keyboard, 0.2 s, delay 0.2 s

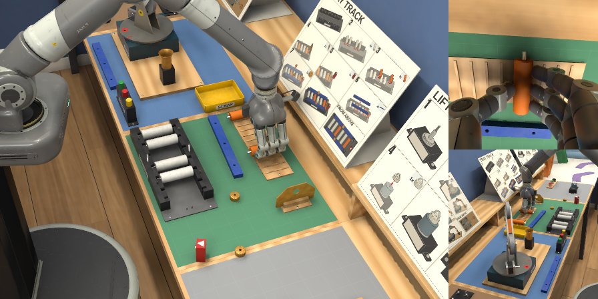R 131 1203 1313, 5 100 -3, 36 -5 -93, 20, tips 0 -24 175, 30 19 178, 0 20 178, -30 20 178. Base. Camera 1238, 1 68 73, 100 -1 0

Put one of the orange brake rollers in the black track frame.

> a1 r17 s1 x15
